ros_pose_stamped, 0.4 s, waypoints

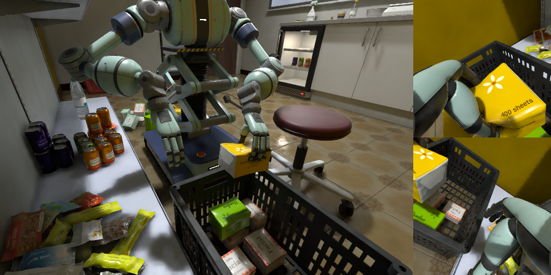R 489 -321 407, -11 3 -99, 99 -4 -11, 96, tips 15 -16 121, 21 110 122, 4 111 123, -13 111 119. L 595 -99 385, 6 -24 -97, -98 16 -10, 60, tips 16 2 124, 21 -72 126, 4 -74 126, -12 -78 122. Camera 1007 -505 731, -77 46 -45, 51 86 1
right_pose: {position: {x: 0.4888, y: -0.3210, z: 0.4067}, orientation: {x: -0.720, y: -0.691, z: 0.028, w: 0.050}}
right_gripper: {position: 0.0960}
right_thumb: {thumb_x: 0.0150, thumb_y: -0.0163, thumb_z: 0.1206}
right_index: {index_x: 0.0209, index_y: 0.1101, index_z: 0.1216}
right_middle: {middle_x: 0.0042, middle_y: 0.1109, middle_z: 0.1231}
right_ring: {ring_x: -0.0128, ring_y: 0.1112, ring_z: 0.1193}
left_pose: {position: {x: 0.5949, y: -0.0986, z: 0.3852}, orientation: {x: 0.640, y: -0.759, z: 0.112, w: 0.053}}
left_gripper: {position: 0.0597}
left_thumb: {thumb_x: 0.0157, thumb_y: 0.0019, thumb_z: 0.1240}
left_index: {index_x: 0.0212, index_y: -0.0720, index_z: 0.1257}
left_middle: {middle_x: 0.0042, middle_y: -0.0736, middle_z: 0.1259}
left_ring: {ring_x: -0.0124, ring_y: -0.0783, ring_z: 0.1219}

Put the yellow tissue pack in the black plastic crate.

right_pose: {position: {x: 0.4888, y: -0.3210, z: 0.4068}, orientation: {x: -0.721, y: -0.691, z: 0.027, w: 0.050}}
right_thumb: {thumb_x: 0.0150, thumb_y: -0.0172, thumb_z: 0.1206}
right_index: {index_x: 0.0209, index_y: 0.1100, index_z: 0.1217}
right_middle: {middle_x: 0.0042, middle_y: 0.1108, middle_z: 0.1232}
right_ring: {ring_x: -0.0128, ring_y: 0.1114, ring_z: 0.1193}
left_pose: {position: {x: 0.5919, y: -0.1121, z: 0.3304}, orientation: {x: 0.672, y: -0.730, z: 0.088, w: 0.087}}
left_gripper: {position: 0.0453}
left_thumb: {thumb_x: 0.0152, thumb_y: -0.0077, thumb_z: 0.1250}
left_index: {index_x: 0.0212, index_y: -0.0675, index_z: 0.1247}
left_middle: {middle_x: 0.0042, middle_y: -0.0684, middle_z: 0.1248}
left_ring: {ring_x: -0.0126, ring_y: -0.0777, ring_z: 0.1216}
